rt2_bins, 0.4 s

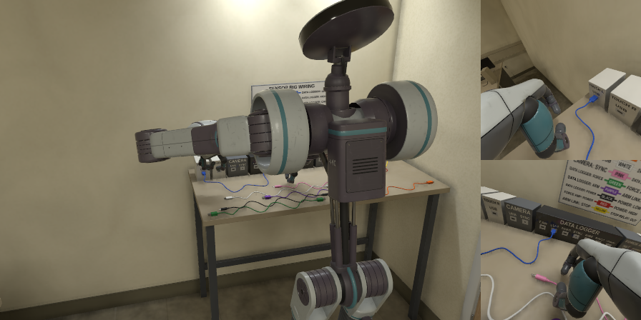R 685 -103 36, 4 26 -96, 99 -16 -1, 8, tips 24 38 134, 26 78 135, 9 54 93. L 725 263 118, 25 -6 -97, -29 -96 -1, 11, tips 24 -36 133, 26 -81 135, 9 -55 92. Base. Camera -950 515 817, 91 -21 -36, -23 -97 -2

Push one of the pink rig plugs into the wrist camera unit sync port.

0 132 144 118 127 127 92 238 128 128 128 128 128 128 128 128 128 128 128 128 128 128 128 231 128 128 128 128 128 128 128 128 128 128 128 128
